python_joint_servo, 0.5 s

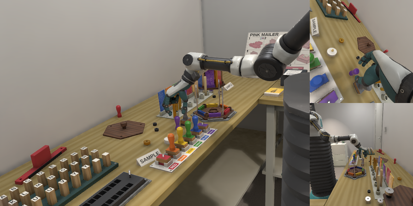R joints 32 28 59 44 -62 -35, 567 -432 82, 0 1 -100, 96 30 0, 39, tips 15 20 124, 24 74 126, 6 74 126, -10 40 66, -21 39 60. Torso joints 451. Base. Camera 146 743 546, 38 -87 -32, -92 -37 -10
arm.servo_j([0.552, 0.482, 1.034, 0.768, -1.085, -0.618])
arm.gripper.move(0.039)
arm.move_thumb(0.015, 0.020, 0.124)
arm.move_index(0.024, 0.074, 0.126)
arm.move_middle(0.006, 0.074, 0.126)
arm.move_ring(-0.010, 0.040, 0.066)
arm.move_little(-0.021, 0.039, 0.060)
torso.move(0.451)
base.move(0.000, 0.000, 0.000)

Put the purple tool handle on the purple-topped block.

arm.servo_j([0.572, 0.466, 0.962, 0.762, -1.052, -0.657])
